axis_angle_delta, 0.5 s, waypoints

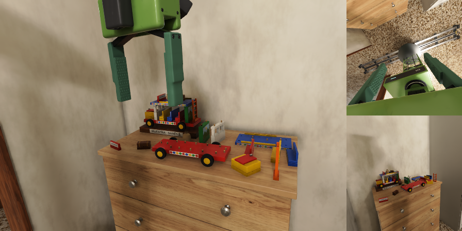R 402 -46 338, 0 0 -100, -14 -99 0, 97. Base. Camera 148 -239 391, 83 49 -27, 49 -87 -8

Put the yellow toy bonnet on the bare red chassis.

position: 19.2 -2.9 -1.0; rotation: 0.00 -0.01 -1.00 34.2; gripper: 8.0
base: 0.0 0.0 0.0
